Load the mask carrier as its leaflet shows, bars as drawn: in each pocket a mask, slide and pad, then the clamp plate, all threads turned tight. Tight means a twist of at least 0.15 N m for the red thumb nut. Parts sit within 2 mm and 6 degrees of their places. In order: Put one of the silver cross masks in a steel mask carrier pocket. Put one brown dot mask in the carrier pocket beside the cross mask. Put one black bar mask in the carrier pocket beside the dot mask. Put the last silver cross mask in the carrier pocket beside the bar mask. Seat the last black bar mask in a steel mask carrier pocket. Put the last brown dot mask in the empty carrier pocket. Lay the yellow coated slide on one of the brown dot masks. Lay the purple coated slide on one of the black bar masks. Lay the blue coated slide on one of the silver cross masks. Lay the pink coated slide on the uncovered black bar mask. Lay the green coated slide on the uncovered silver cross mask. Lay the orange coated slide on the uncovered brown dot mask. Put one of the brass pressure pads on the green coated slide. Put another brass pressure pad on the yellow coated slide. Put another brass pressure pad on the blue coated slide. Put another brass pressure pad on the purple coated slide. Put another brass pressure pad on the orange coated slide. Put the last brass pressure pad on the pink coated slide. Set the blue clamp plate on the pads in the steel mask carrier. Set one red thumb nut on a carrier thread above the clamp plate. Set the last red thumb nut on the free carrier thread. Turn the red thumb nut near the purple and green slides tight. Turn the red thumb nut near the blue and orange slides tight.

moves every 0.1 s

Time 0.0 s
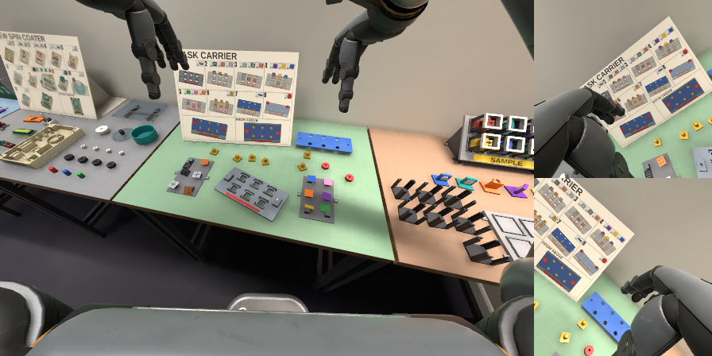C552 R539542342499600501503500600096t517487622i529606624m506607625r482607621e611536287 L458534336500600500497500400096t517513622i529394623m506393625r482393621e387526275

hold
R500498500 L500498500
R500493500e500494500 L500493500e500494500
R500487500e500487500 L500487500e500486500
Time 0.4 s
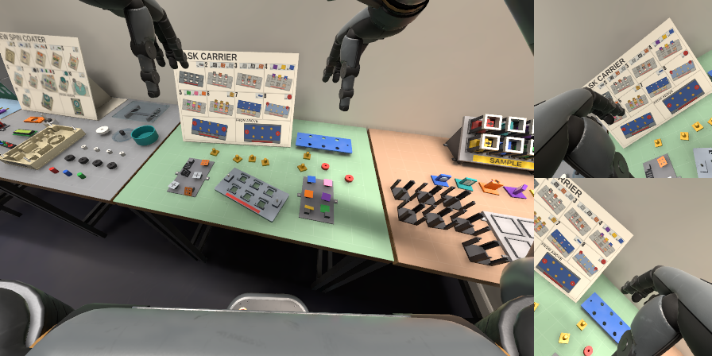C552 R539541342499600500503500600096t517487622i529606624m506607625r482607621e611537287 L458533336501600500497500400096t517513622i529394623m506393625r482393621e387527275

R500482499e501481500 L500482499e499481499
R500477499e500478500 L500477499e500478500
R500472499e499476501 L500473500e502477502
R500475500e499477501 L500475500e501479502
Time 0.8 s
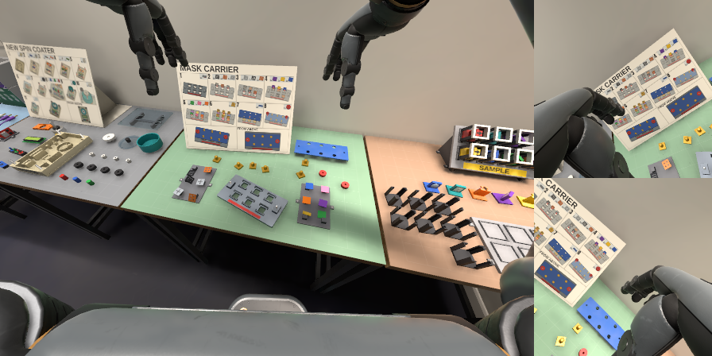C552 R539540342499600501503499600096t517487622i529606624m506607625r482607621e611537288 L458532336501600500497500400096t517513622i529394623m506393625r482393621e387527275

R500478500e500478500 L500478500e500479501
R500480500e500479500 L500479500e500478499
R500481500e500480500 L500481500e500479499
R500480500e500480500 L500479499e500480500
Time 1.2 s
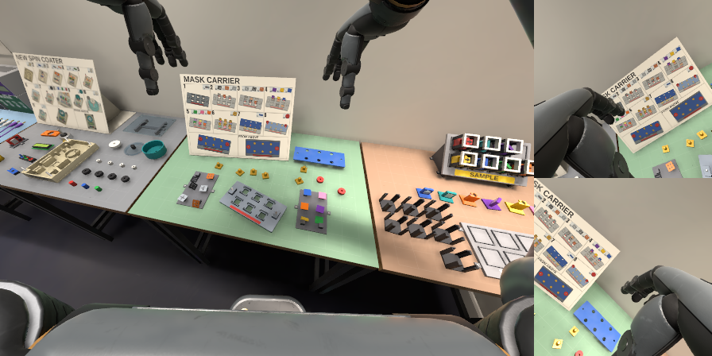C552 R539540342499600500503500600096t517487622i529606624m506607625r482607621e611535287 L458532336500600500497500400096t517513622i529394623m506393625r482393621e387526275

R500479500e500479500 L500479499e500480500
R500480500e500480500 L500480500e500480500
R500480500e500480500 L500480500e500480500
R500480500e500480500 L500480500e500480500
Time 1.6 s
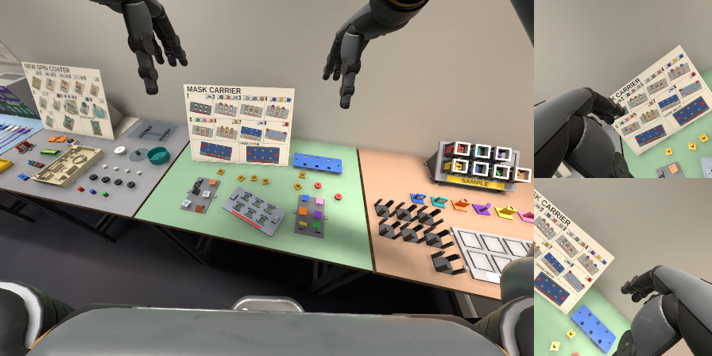C552 R539540342499600500503500600096t517487622i529606624m506607625r482607621e611537287 L458532336501600500497500400096t517513622i529394623m506393625r482393621e387527275

R500481500e501480500 L500481500e500480500
R500481500e501480499 L500481500e499479499
R500483499e502481499 L500483500e499479498
R500489499e502486499 L500489500e499484498
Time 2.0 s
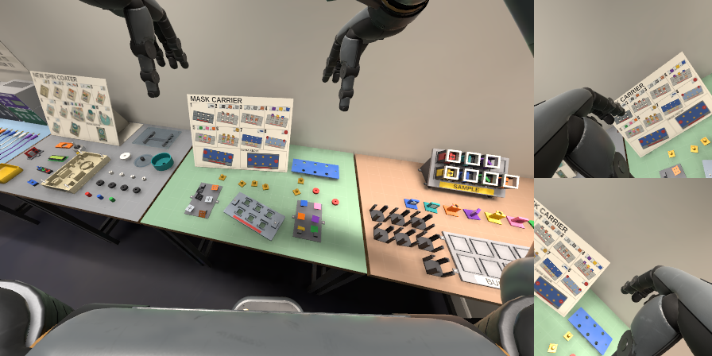C552 R539542342499600500503500600096t517487622i529606624m506607625r482607621e611537287 L458533336501600500497500400096t517513622i529394623m506393625r482393621e387527275

R500495500 L500495500
L500499500
hold
R500499500
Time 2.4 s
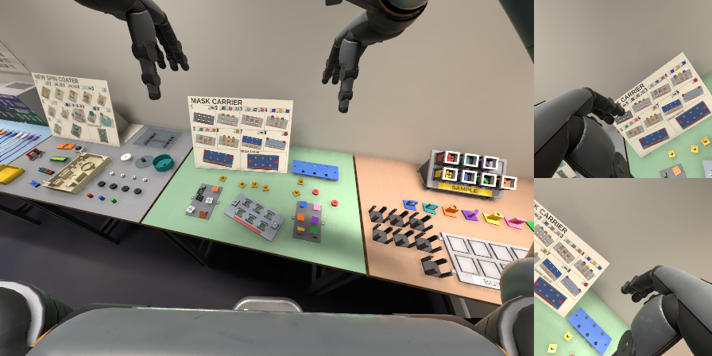C552 R539542342499600500503500600096t517487622i529606624m506607625r482607621e611536287 L458534336501600500497500400096t517513622i529394623m506393625r482393621e387526274

hold
hold
B500500497
B500500491
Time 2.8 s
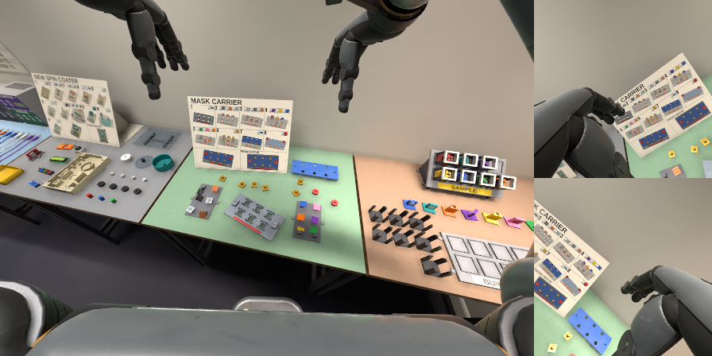C552 R539542342499600500503500600096t517487622i529606623m506607625r482607621e611536287 L458534336501600500497500400096t517513622i529394623m506393625r482393621e387526275

B500500483
B500500475
R502500500 L502499500 B500500469
B500500463
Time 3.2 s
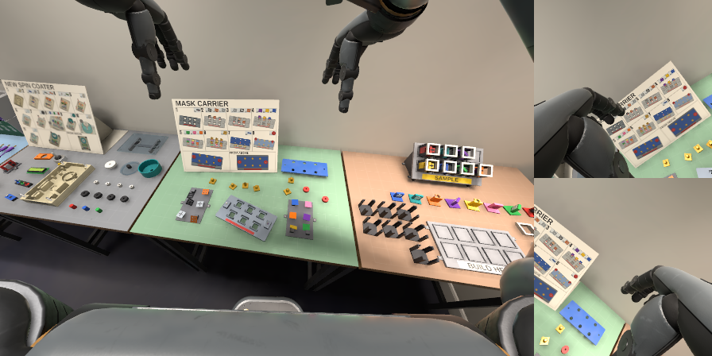C552 R539542342499600500503500600096t517487622i529606624m506607625r482607621e610536289 L458534336501600500497500400096t517513622i529394623m506393625r482393621e386526273

B500500457
R501499499 L501500500 B500500451
B500500446
B500500441
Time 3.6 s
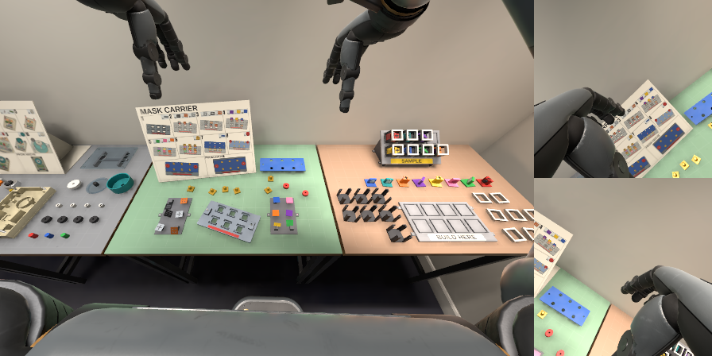C552 R539542342499600500503500600096t517487622i529606624m506607625r482607621e610536289 L459534336501600500497500400096t517513622i529394623m506393625r482393621e386526272

R501500500 B500500436
B500500431
B500500427
R501500499 B500500424
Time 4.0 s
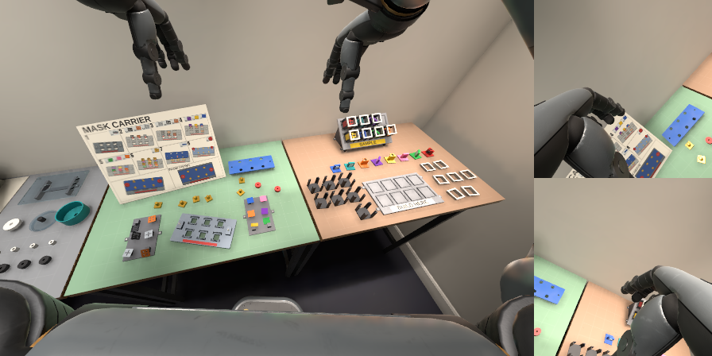C552 R539542342499600500503500600096t517487622i529606624m506607625r482607621e609536290 L459534336501600500497500400096t517513622i529394623m506393625r482393621e385526272

B500500421
L501499499 B500500419
B500500418
B500500416
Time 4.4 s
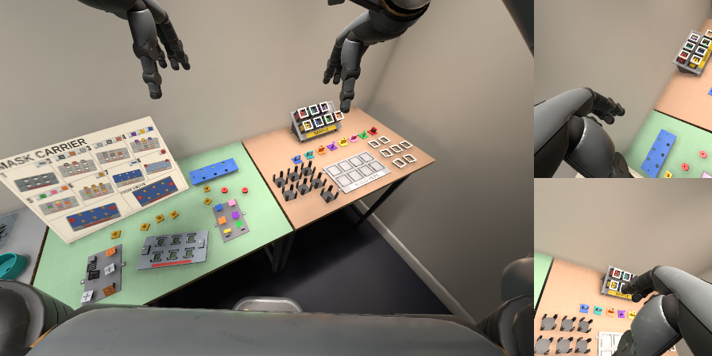C552 R539542342499600500503500600096t517487622i529606623m506607625r482607621e609536290 L459534336501600500497500400096t517513622i529394623m506393625r482393621e385526271

B500500416
B500500416
B500500417
B500500418
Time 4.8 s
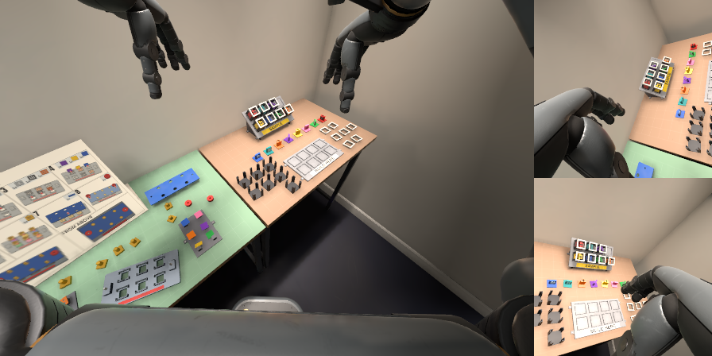C552 R539542342499600500503500600096t517487622i529606623m506607625r482607621e609536290 L459534336501600500497500400096t517513622i529394623m506393625r482393621e385526271

B500500420
B500500423
B500500426
B500500429
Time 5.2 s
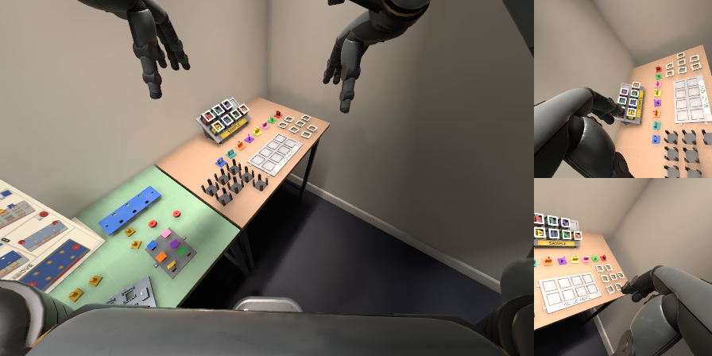C552 R539542342499600500503500600096t517487622i529606624m506607625r482607621e611536287 L459534336500600500497500400096t517513622i529394623m506393625r482393621e387526275

B500500433
B500500438
B500500444
B500500450
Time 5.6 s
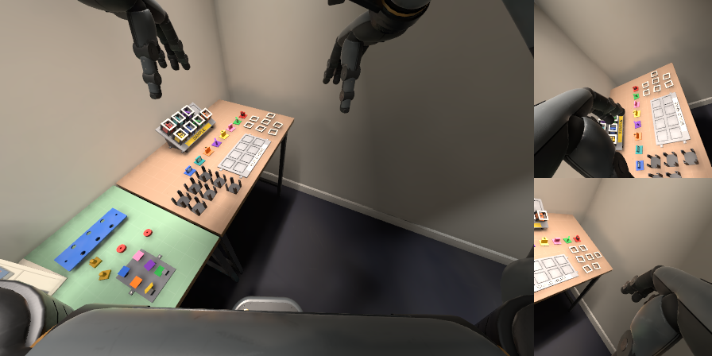C552 R539542342499600500503500600096t517487622i529606623m506607625r482607621e610536289 L459534336500600500497500400096t517513622i529394623m506393625r482393621e386526273

B500500455
R498499500 B500500461
L499500500 B500500467
R499500500 B500500474
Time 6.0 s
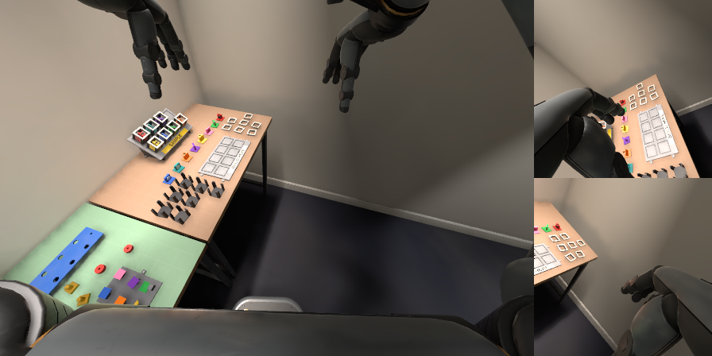C552 R539542342499600500503500600096t517487622i529606624m506607625r482607621e610536288 L459534336500600500497500400096t517513622i529394623m506393625r482393621e386526274

L498500499 B500500481
B500500488
hold
B493500499
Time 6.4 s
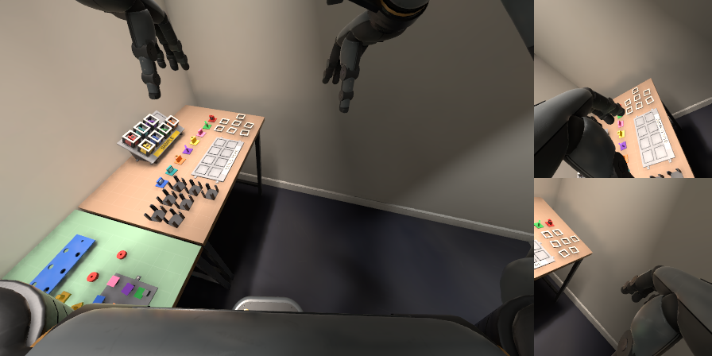C552 R539542342499600500503500600096t517487622i529606624m506607625r482607621e611536287 L458534336500600500497500400096t517513622i529394623m506393625r482393621e387526275

R499500500 L499500500 B480500501
B465500501
B454500500
B447500500
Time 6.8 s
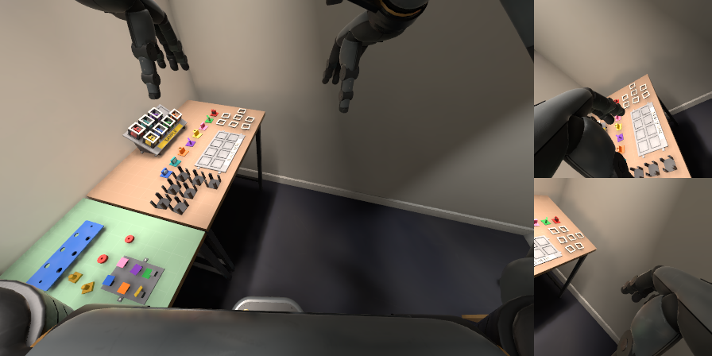C552 R539542342499600500503500600096t517487622i529606623m506607625r482607621e611536289 L458534336501600500497500400096t517513622i529394623m506393625r482393621e387526277

B446500500
B452500500
B463500500
B477500500
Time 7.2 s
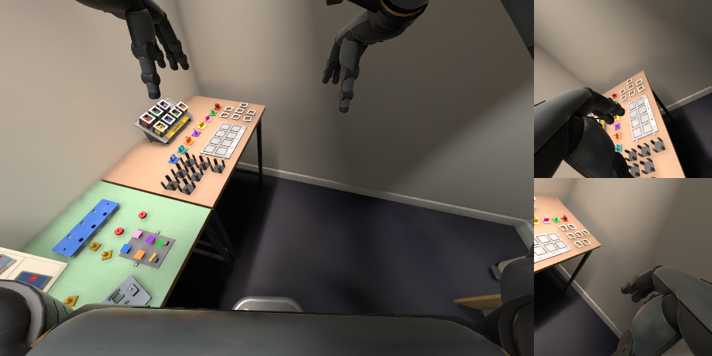C551 R539542342499600501503499600096t517487622i529606623m506607625r482607621e611537290 L458533336501600501497501400096t517513622i529394623m506393625r482393621e387526278

B492500501
B500500505
B501500512
B500500521
